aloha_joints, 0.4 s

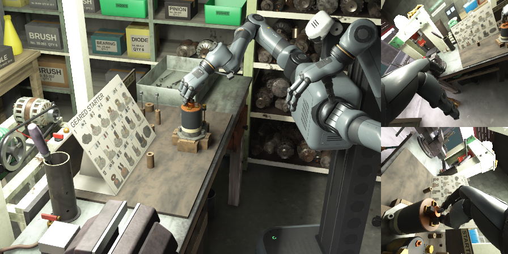R joints 99 84 -86 135 60 -49 37, 558 -103 1006, 39 -16 -91, 67 72 17, 0, tips 16 35 123, 24 57 125, 6 45 63, -14 43 57. L joints -56 90 126 113 119 -115 27, 250 422 1249, 0 1 -100, -100 0 0, 96, tips 17 13 122, 29 -106 123, 6 -107 125, -18 -107 121. Torso joints 515. Base. Camera 677 1584 1848, -7 -87 -49, -100 8 -1
[-0.981, 1.577, 2.190, 1.967, 2.079, -2.011, 0.467, 1.00, 0.017, 0.013, 0.122, 0.029, -0.106, 0.123, 0.006, -0.107, 0.125, -0.018, -0.107, 0.121, 1.722, 1.474, -1.507, 2.355, 1.046, -0.857, 0.650, 0.00, 0.016, 0.035, 0.123, 0.024, 0.057, 0.125, 0.006, 0.045, 0.063, -0.014, 0.043, 0.057, 0.515, 0.000, 0.000, 0.000]

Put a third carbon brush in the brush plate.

[-0.981, 1.577, 2.190, 1.967, 2.079, -2.010, 0.467, 1.00, 0.017, 0.013, 0.122, 0.029, -0.106, 0.123, 0.006, -0.107, 0.125, -0.018, -0.107, 0.121, 1.722, 1.473, -1.507, 2.355, 1.046, -0.858, 0.650, 0.07, 0.016, 0.029, 0.124, 0.024, 0.063, 0.125, 0.006, 0.045, 0.065, -0.014, 0.042, 0.058, 0.515, 0.000, 0.000, 0.000]
